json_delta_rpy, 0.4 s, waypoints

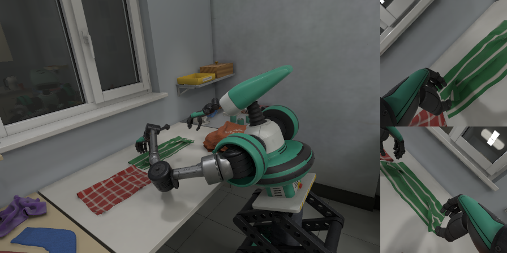R 648 -230 900, 25 8 -96, 92 30 27, 35, tips 15 22 124, 21 72 125, 4 72 125, -12 73 122, -28 75 109. L 722 120 862, 14 -1 -99, -97 21 -14, 36, tips 15 -22 124, 21 -72 125, 4 -72 126, -13 -73 122, -28 -75 109. Base. Camera -257 883 1442, 60 -72 -35, -78 -61 -9

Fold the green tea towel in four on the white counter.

{"right": {"position": {"x": 0.0, "y": 0.0, "z": -2.0}, "rotation": {"roll": 0.0, "pitch": 0.1, "yaw": 0.5}, "thumb": {"thumb_x": -0.8, "thumb_y": 0.6, "thumb_z": 0.0}, "index": {"index_x": 0.0, "index_y": 0.1, "index_z": 0.0}, "middle": {"middle_x": 0.0, "middle_y": -0.6, "middle_z": -0.1}, "ring": {"ring_x": 0.1, "ring_y": -0.8, "ring_z": -0.1}, "little": {"little_x": 0.4, "little_y": -0.7, "little_z": 0.0}}, "left": {"rotation": {"roll": 0.0, "pitch": 0.1, "yaw": 0.0}, "grip": 0.36, "thumb": {"thumb_x": 0.1, "thumb_y": -0.6, "thumb_z": 0.0}, "index": {"index_x": 0.0, "index_y": 0.6, "index_z": -0.1}, "middle": {"middle_x": 0.0, "middle_y": 0.8, "middle_z": -0.1}, "ring": {"ring_x": 0.0, "ring_y": 0.6, "ring_z": -0.1}, "little": {"little_x": 0.0, "little_y": 0.8, "little_z": 0.0}}, "base": {"forward": 0.0, "left": -0.1, "turn_left": 0.0}}
